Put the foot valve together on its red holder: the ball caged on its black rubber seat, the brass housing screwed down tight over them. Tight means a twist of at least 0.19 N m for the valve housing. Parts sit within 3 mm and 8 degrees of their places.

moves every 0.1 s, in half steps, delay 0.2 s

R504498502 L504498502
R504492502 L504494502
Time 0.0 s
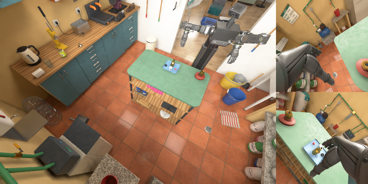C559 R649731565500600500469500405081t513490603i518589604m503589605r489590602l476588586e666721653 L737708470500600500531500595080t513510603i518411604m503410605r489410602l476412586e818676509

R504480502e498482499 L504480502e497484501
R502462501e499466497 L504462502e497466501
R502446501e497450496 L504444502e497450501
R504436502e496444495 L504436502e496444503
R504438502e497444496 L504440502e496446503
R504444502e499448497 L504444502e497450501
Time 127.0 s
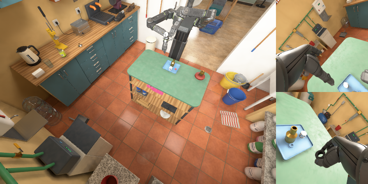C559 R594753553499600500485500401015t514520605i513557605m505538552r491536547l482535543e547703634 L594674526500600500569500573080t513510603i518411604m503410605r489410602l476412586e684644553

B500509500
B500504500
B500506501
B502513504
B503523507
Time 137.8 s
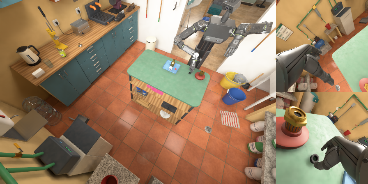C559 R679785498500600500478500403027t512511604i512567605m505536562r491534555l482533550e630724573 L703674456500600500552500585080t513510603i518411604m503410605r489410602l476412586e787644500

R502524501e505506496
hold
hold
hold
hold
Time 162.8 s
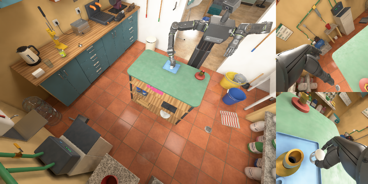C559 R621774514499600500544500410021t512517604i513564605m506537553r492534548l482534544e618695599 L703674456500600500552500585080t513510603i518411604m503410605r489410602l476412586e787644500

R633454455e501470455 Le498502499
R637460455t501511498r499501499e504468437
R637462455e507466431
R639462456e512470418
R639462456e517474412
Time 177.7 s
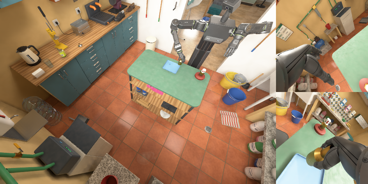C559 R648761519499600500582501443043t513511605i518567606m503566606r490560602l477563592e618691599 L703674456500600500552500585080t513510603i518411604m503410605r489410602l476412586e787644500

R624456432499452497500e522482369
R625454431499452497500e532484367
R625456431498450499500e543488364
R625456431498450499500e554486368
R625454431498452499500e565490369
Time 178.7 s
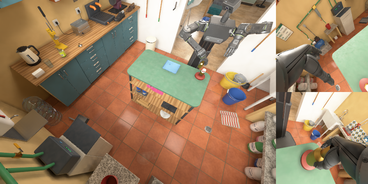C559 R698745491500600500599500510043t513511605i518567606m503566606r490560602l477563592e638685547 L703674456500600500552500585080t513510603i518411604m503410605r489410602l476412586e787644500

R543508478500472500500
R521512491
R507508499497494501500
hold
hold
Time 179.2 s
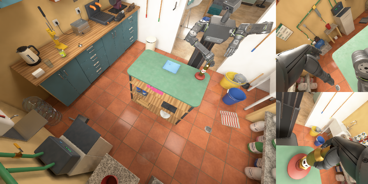C559 R708746485500600500596500529043t513511605i518567606m503566606r490560602l477563592e649688538 L703674456500600500552500585080t513510603i518411604m503410605r489410602l476412586e787644500

hold
hold
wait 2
R498498504
hold
hold
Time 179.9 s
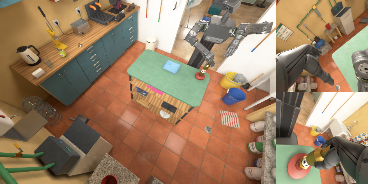C559 R708746485500600500595501530043t513511605i518567606m503566606r490560602l477563592e649688538 L703674456500600500552500585080t513510603i518411604m503410605r489410602l476412586e787644500

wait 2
R501498503
R501502503e504500497
R499506502e504502497
R499506502e504502497
R500506500e504508497
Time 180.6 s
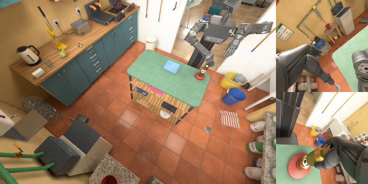C559 R708747485500600500595501530043t513511605i518567606m503566606r490560602l477563592e649688538 L703674456500600500552500585080t513510603i518411604m503410605r489410602l476412586e787644500

R502506501e504508497
R501508503e504508497
R501510503e504506497
R501510503e504508497
R501510503e504508497
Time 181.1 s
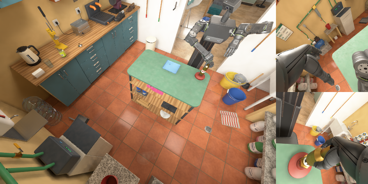C559 R707749485500600500595500530043t513511605i518567606m503566606r490560602l477563592e649689537 L703674456500600500552500585080t513510603i518411604m503410605r489410602l476412586e787643500

R503512504e503510499
R503512504e504510497
R501510503e504508497
R501510503e504508497
R501510503e503506499
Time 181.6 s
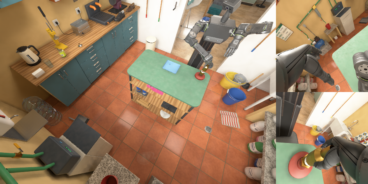C559 R708752485500600500595501530043t513511605i518567606m503566606r490560602l477563592e649691537 L703674456500600500552500585080t513510603i518411604m503410605r489410602l476412586e787644500

R501510503e503506499
R501510503
R501510503
R501510503
R501510503
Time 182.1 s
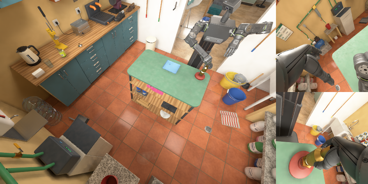C559 R707755485500600500595500530043t513511605i518567606m503566606r490560602l477563592e650693537 L703674456500600500552500585080t513510603i518411604m503410605r489410602l476412586e787644500

R501510503
R501510503
R501510503
R503510504
R503510504t500517497i499489498m501493498
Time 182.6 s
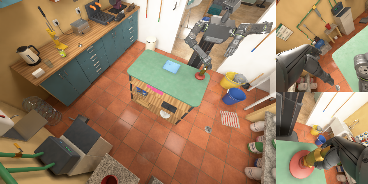C559 R707758485499600500595501530043t513511605i518567606m503566606r490560602l477563592e650694537 L703674456500600500552500585080t513510603i518411604m503410605r489410602l476412586e787644500

R501510503
R501510503
R501510503
R501496503
hold
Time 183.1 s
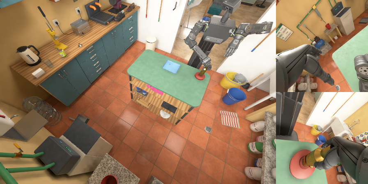C559 R708760485500600500595501530043t512511605i517567605m504566605r490560602l477563592e650696537 L703674456500600500552500585080t513510603i518411604m503410605r489410602l476412586e787644500

hold
hold
hold
hold
hold
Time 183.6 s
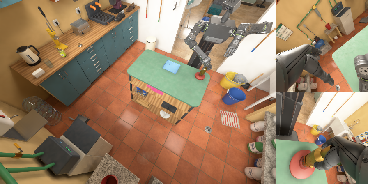C559 R708760485499600500595501530043t512511605i517567605m504566605r490560602l477563592e650696537 L703674456500600500552500585080t513510603i518411604m503410605r489410602l476412586e787644500

Re498520504
Re496536507
Re498552508
Re501552507
R500498500501502498500
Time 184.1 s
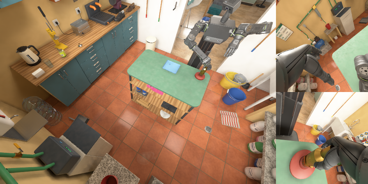C559 R708760485499600500595501530043t512511605i517567605m504566605r490560602l477563592e650698537 L703674456500600500552500585080t513510603i518411604m503410605r489410602l476412586e786644500

R500498500501514498500e494530511
R498498499501554498500
R498498499500596500500e445496548
R497498501499628502500
R497498501498636499500
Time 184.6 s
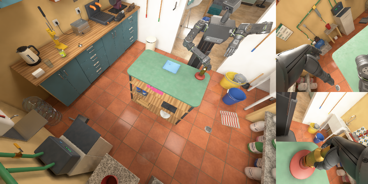C559 R707760485499600500600501506043t512511604i517567605m504566605r490560602l477563592e645705542 L704674456500600500552500585080t513510603i518411604m503410605r489410602l476412586e787644500

R499498502497630496500e460440533
R501498503497622496500
R503498504499622497500
R501498503499628497500e509512491
R502498501496636498500
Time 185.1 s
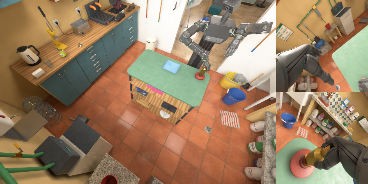C559 R707760485499600501571502430043t513512604i517568605m504567605r490560602l477563592e637697548 L704674456500600500552500585080t513510603i518411604m503410605r489410602l476412586e786644500

R502498501496642500500e548522453
R502498501497644501500e574484428
R504498502499642502500e602422410 Le498500499
R500498500498610504500e600406422
R499496502497566505500t503516497i500489499
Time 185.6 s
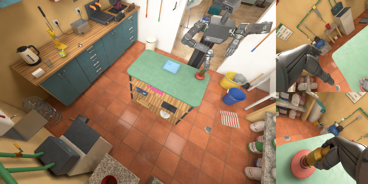C559 R708760485502600501472502404043t511512604i517568605m504567605r490560602l477563592e647696539 L703674456500600500552500585080t513510603i518411604m503410605r489410602l476412586e786644500

hold
hold
hold
Rt504517497i499490499m500493499
R501500503t502512499i499494500m500496500e500494500
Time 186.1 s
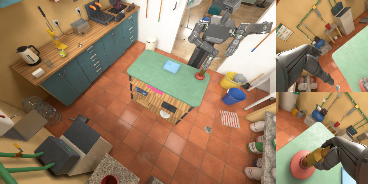C559 R707760485500600500446500416043t511511604i518567605m504566605r490560602l477563592e655687533 L703674456500600500552500585080t513510603i518411604m503410605r489410602l476412586e786644501

R501500503500498500500t500503500i500499500m500499500e503486499
R501500503500494500500t499499500i500501500m500501500r500501500l500501500e505482498
R499500502500490500500t499499500i500501500m500501500r500502500l500502500e502478501
R499500502500476500500t499498500i500502500m500502500r500503500l500503500e492486507
R499498502500444500500t499498500i500502500m500503500r500503500l500503500
